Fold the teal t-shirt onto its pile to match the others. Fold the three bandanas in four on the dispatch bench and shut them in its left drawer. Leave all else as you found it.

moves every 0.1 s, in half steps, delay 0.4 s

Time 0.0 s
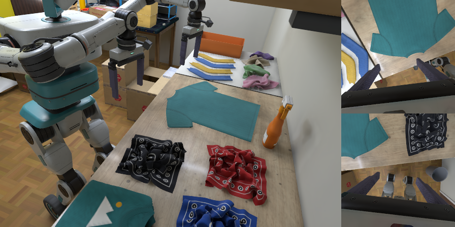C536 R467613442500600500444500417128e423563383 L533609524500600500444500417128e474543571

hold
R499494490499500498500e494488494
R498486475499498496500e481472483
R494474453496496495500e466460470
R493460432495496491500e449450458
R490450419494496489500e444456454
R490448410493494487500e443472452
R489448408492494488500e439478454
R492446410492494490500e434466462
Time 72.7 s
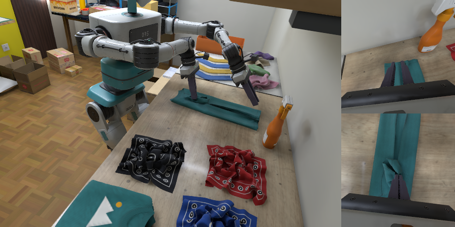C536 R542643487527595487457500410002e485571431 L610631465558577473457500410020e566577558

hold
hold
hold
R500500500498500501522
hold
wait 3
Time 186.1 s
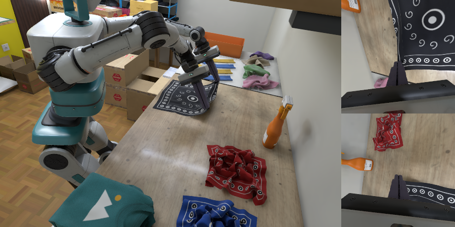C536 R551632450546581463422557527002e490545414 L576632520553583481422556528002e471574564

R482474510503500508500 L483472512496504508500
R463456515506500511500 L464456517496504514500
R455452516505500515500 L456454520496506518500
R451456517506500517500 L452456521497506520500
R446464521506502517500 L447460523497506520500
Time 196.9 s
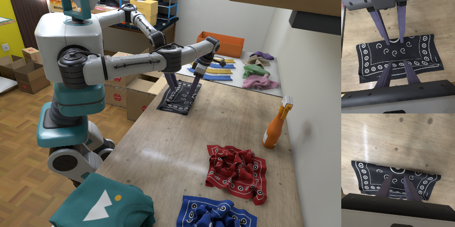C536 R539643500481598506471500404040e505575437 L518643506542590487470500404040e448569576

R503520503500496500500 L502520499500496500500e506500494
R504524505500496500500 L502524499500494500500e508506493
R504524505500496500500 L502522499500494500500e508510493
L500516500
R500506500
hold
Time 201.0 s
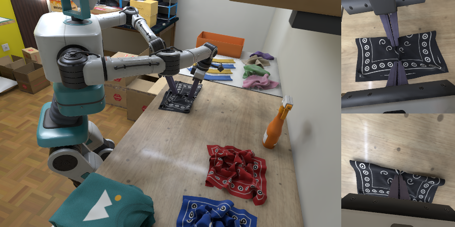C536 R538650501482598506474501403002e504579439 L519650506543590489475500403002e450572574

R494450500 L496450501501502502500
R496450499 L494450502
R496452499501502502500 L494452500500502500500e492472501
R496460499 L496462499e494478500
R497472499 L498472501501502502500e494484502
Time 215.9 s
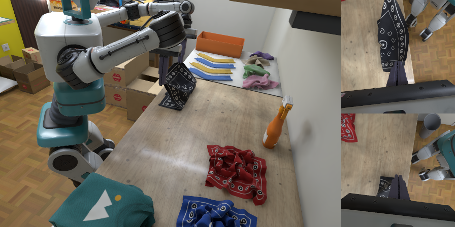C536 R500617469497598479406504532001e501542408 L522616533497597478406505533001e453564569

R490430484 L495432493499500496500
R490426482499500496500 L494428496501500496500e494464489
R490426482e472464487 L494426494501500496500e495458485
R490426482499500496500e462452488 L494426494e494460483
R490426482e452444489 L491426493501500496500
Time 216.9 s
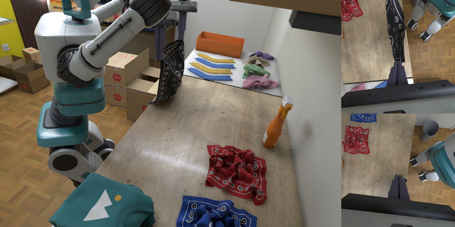C536 R495583461502598478406510533001e489526402 L519583530503598478406510533001e451549564

R476440468e473482482 L477442470499500498500e488464479
R473456459499500496500e472488469 L475456464499500498500e481466490
R470470451e466486459 L472470457499500496500e482476498
R472484450497500497500e464490458 L473484452e485488505
R475492454e467492461 L476492455499500496500
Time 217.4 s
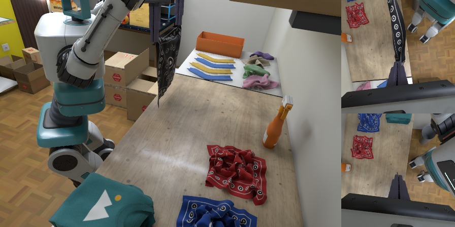C536 R489565455504597478406512533001e477516398 L514565524505597477406512533001e450540558

R481496464497502499500e474496467 L481496464
R485498476e481498477 L485498476
R493500487 L493500487
L499500496
L500500500498500501500
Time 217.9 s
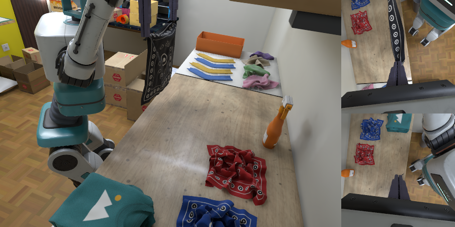C536 R482559442507597476407515533001e467513386 L506559512508597477407515532001e445533557

hold
hold
hold
hold
hold
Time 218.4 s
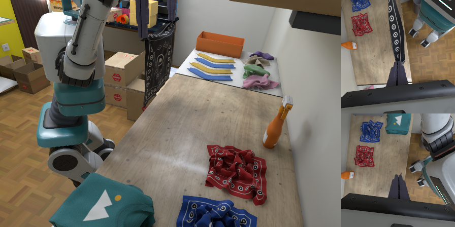C536 R481559440507597476407515533001e466513384 L505558510508597476407515532001e445533557

hold
hold
hold
hold
hold
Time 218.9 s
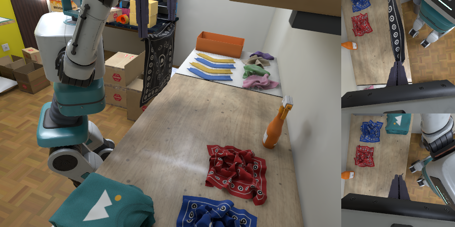C536 R481559440507597476407515533001e466513384 L505558510508597476407515532001e445533557

hold
hold
hold
hold
hold
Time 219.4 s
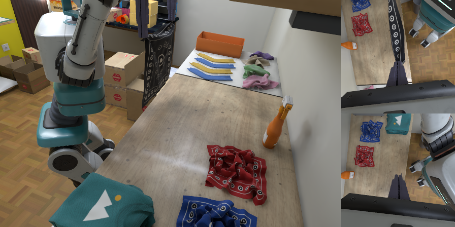C536 R481559440507597476407515533001e466513384 L505558510508597476407515532001e445533557

hold
hold
hold
R498506501499498496500 L500508500499500498500
R498516501500498494500 L500516500498500494500
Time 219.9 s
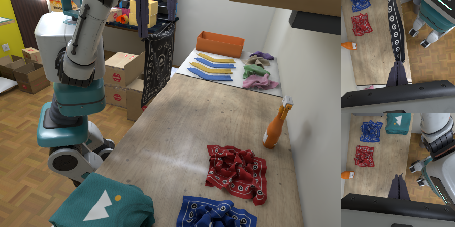C536 R481559440507597476407515533001e466513384 L505558510508597476407515532001e445533557

R498524501499500492500 L498524501497500492500
R498528501497500492500 L499530503497500492500
R500536500497500491500 L499536503497500491500
R502544499496500489500 L501542502496502489500
R508548497496500489500 L506548498494502489500
R517550494497500491500e501502496 L516552492494500489500e491526529
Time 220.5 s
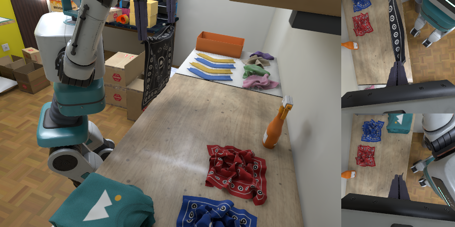C536 R481562440511596475407519533001e466513384 L505562510511596475407519532001e444535562

R528550490500500494500 L530550489
R540548486 L538548487
R547546483499500498500 L547546482499500498500
R549544483 L549546483499500496500
R548544485499498496500 L549546483499500496500
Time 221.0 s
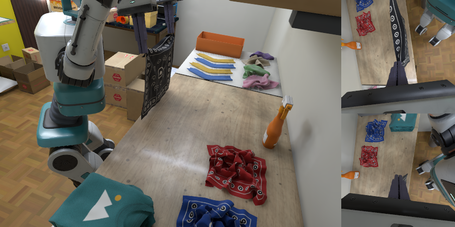C536 R482574440520594472410529531001e466513384 L507574510520594471410529532001e440543572

R547544483498498494500 L549544483498500494500
R549544483497500492500e516516492 L551544482500500494500e522516484
R551544482500500494500e516516492 L550544485500500494500e522516484
R551544482500500494500 L549544483498500494500e520520485
R549544483498500494500e530530489 L548544481498500494500
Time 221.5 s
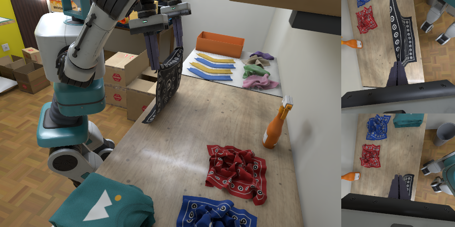C536 R494586435522593471410531531001e473519380 L519587505522593470410531531001e448549568

R550544485498500494500e539540491 L549544483497500492500
R550546485497500492500 L549546483497500492500
R549546483497500491500 L549546483497498492500
R549544483499500490500 L549544483497500491500
R549544483499500490500 L549544483497500491500
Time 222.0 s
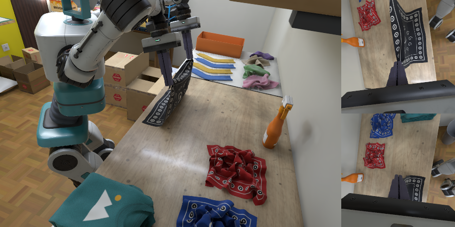C536 R508599431527591470412536531001e479525378 L532599500526591469412536531001e454554563

R547546483497498491500e524532496 L549546483497500491500
R547546483497498491500e528540494 L547548483496500489500
R548546485497500491500e526538495 L547548483496498489500
R548544485498500488500e526542495 L550546485496498489500
R549544483498500488500e523544494 L549544483496500489500
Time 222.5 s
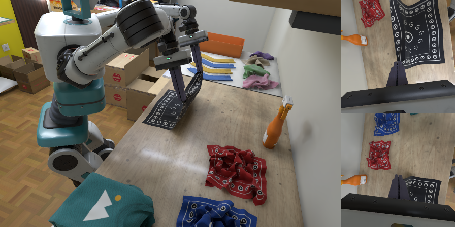C536 R522611426534588468415543530001e486533376 L546611496532589467415543530001e460562557

R547544483497500491500e525550491 L547544483498500488500
R545542484497500491500e521546495 L545542484499500490500
R542536485497500491500e515532499 L543536485497500491500
R538530487497500491500e512530498 L538530487497500491500
R533522491497498492500e511534494 L532522489497498492500
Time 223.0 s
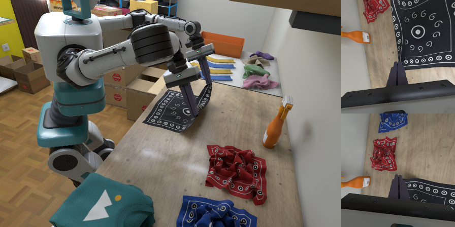C536 R536625421542584465420552528001e495547375 L560626491542583464420552528001e466573549

R528518490500500494500 L528516490498498494500
R523514492500500494500 L523514492498500494500
R517508494 L517508494
L509504497
R502502499
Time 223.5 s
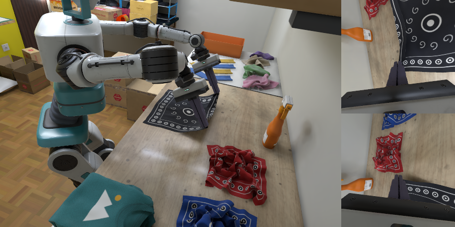C536 R546633418548579462423559526001e498554374 L570634487547579462423558527001e468579541

hold
hold
L501500502
hold
hold
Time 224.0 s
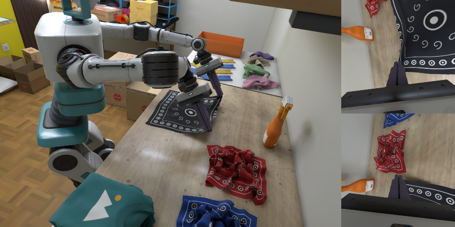C536 R550635416550578462425561527001e499556374 L574636486549578461425560526001e469582536

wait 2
R494494502 L496496501
R490490501497500499500 L491490503
R484486503 L485484505
R480482505 L481482507499500498500
R477476506 L475478509
R473472507 L472472510500500500500
R465470508 L468468511
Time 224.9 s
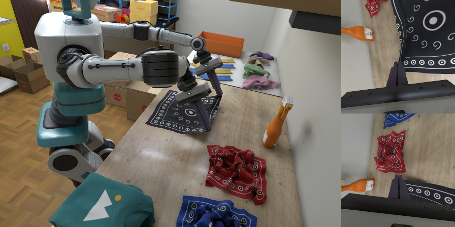C536 R548634417550578462425561526001e498555374 L572634486549578461425561526001e469580540

R461468509 L463468511e483468542
R457470511 L460470512500500500500e478470546
R457474511498502501500 L458474513499500498500e473476550
R456480513497502499500 L457478515499500496500
R455482516497500497500 L455482516499500496500
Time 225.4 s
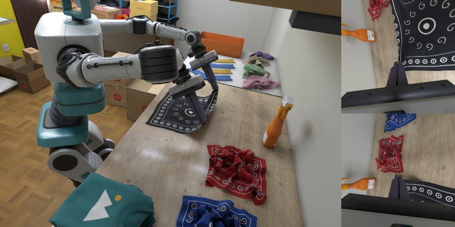C536 R541628419550577462425561526001e497552374 L566628489550578461425561526001e466576550

R452488515498500494500 L453488517499500496500
R450496515498500494500 L453492517499500496500
R452504515498500494500 L455502516499502496500
R455510516498502494500e510486545 L457510515498502494500
R458518515498502494500e507478555 L458518513498500494500
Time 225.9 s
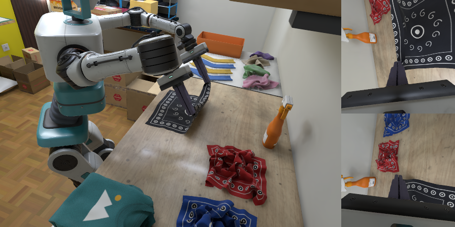C536 R528621423552576461427563525001e497547378 L553621493553576461427564525001e457569566

R458524513496500495500e505474564 L458524515498500494500
R458526513498500494500e509486567 L460526514495500493500
R458528515497500492500e514500571 L458530515495500493500
R460532514497500492500e510500581 L460530512497502492500
R460532514497500492500e502496590 L464530513497502492500
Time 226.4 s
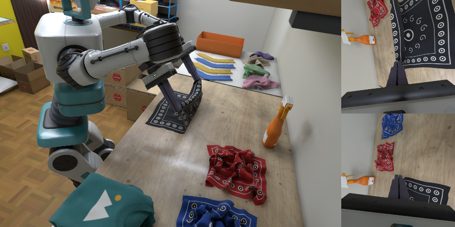C536 R517622426556572459430568524001e499544388 L542622497556573460430567525001e449570575

R462532511497500492500e501506589 L464534513497500492500
R464534513497500492500e503522588 L466536512497500492500
R466536512497500492500e496522591 L468538511497500492500
R466536512497500492500e485518596 L468536511497500492500
R468532511498500494500e484522582 L470534511497500492500
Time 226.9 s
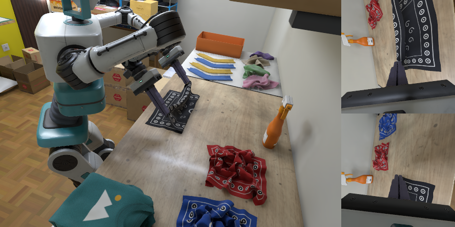C536 R505630430561567457436573522001e501542410 L531630500561567458435573523001e440575584

R472530510 L474530509498500494500
R477526506 L477526508
R481520507500500500500 L481520507
R483516506 L485516505
R489512504 L489512506
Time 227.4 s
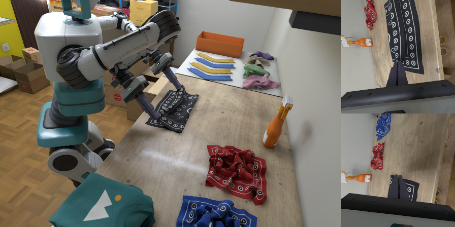C536 R496640433566561456441578520001e499548435 L522640504566561456441578521001e431584590

R494506502
hold
hold
hold
hold
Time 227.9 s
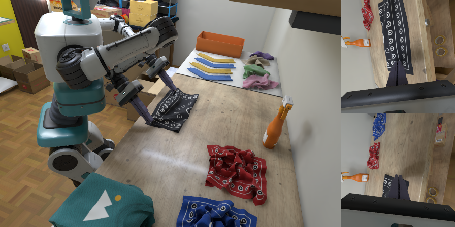C536 R491645435566560456441579520001e498554443 L517645506567560456442579520001e426588592

R502496499501500504500 L502498499501500504500
R504492499503500509500 L501494497503500508500
R506490498505500515500 L505490496505500513500
R508486497507500521500 L508486497506500517500
R509480497509502526500 L508482497507500521500
R511476496511502530500 L508480499509500525500
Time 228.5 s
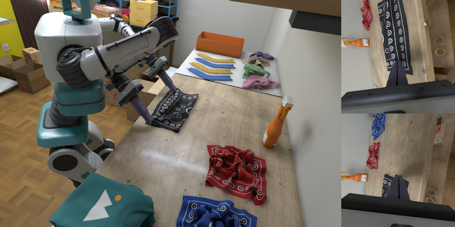C536 R491645435565562456440577520001e498553442 L517645505565562456440577521001e426588592

R511474496514500533500 L509478497510500528500e543442470
R511474496514500535500 L509476495511500530500e546446463
R508482497513500536500 L507478495511500530500
R506492498513500536500 L505486496512500528500
R502498499513498536500 L502494499514500527500
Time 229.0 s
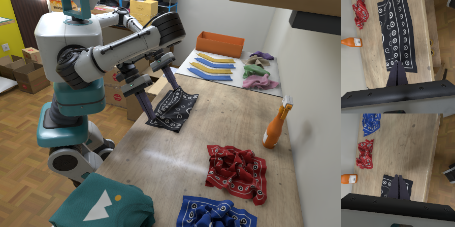C536 R493640434548579462424559527001e502544417 L519640505552576461427563525001e435577588

R500504500513500536500 L500500500516500526500
R500506500513500536500 L499502498516498526500
R500504500513500536500 L500504500516498526500
R500502500513500536500 L500502500516500526500
R500502500513498536500 L500502500516500526500
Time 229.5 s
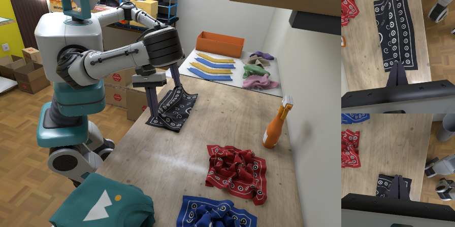C536 R495636433517595473409526532001e499546384 L521636504530591471413538531001e446567577

R500502500513498536500 L500502500516498526500
R500500500513500536500 L498502501516498526500
R500500500513500536500e500520489 L498502501516500526500
R499500498512500534500 L500500500516500526500
R500498500512500534500 L500500500515500524500
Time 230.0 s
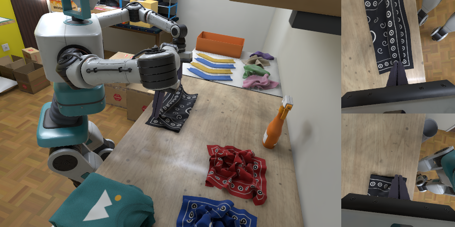C536 R495637434484598485406490533001e497556371 L521637504505599485407511534001e458564563

R500498500511500532500 L500500500515498524500
R500498500510500528500 L501500502514498521500
R500498500508500523500 L500500500510500516500
R500498500506500517500 L501500502508500512500
R500498500504500511500 L501498502507500508500
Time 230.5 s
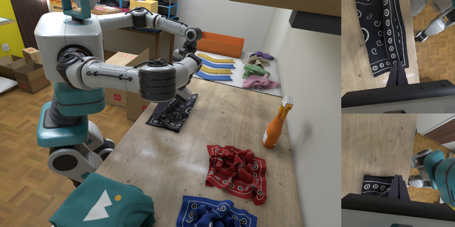C536 R495637433452588496416456530001e497562368 L520637504481598498407482534001e467566543

R500498500502500506500 L500500500504500505500
hold
hold
hold
hold
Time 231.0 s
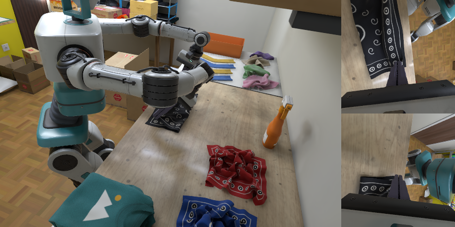C536 R495636433438578501425440527001e499567370 L520637504468595506411468531001e470571525

hold
R496508501501500502500 L496506501
R492518503 L491516505
R491524503 L489522506
R489526504498498501500 L487526505
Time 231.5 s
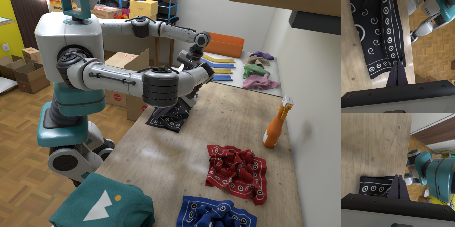C536 R495636433438578501425440527001e499567370 L520637504468594506411468531001e470572523

R486528503 L486528503e497500527
R487530505500500500500 L487528505
R491526503 L491524505
R492520503 L492520503
R496512501 L496512501
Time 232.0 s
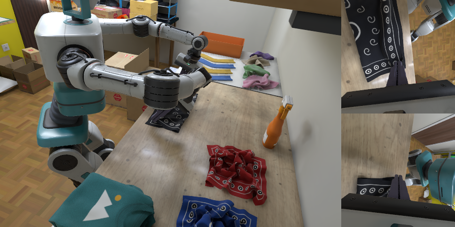C536 R493642434437578500425439526001e500569370 L518642505468595506411468531001e470572529

L498504501
hold
hold
R500500500500500500518 L500498500500500500519
hold
